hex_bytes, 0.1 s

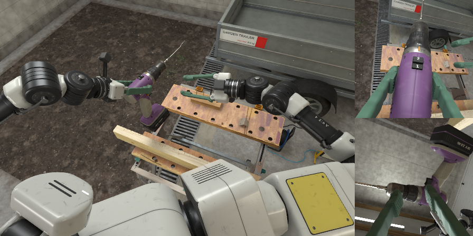R 1 590 533, -92 22 32, -19 45 -87, 42. L -168 572 519, 55 63 55, 79 -18 -58, 55. Camera 948, -5 83 55, 100 6 0

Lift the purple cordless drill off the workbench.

7B66F87FB7CB83D6B0B6384978E78E7A07DF89BA35
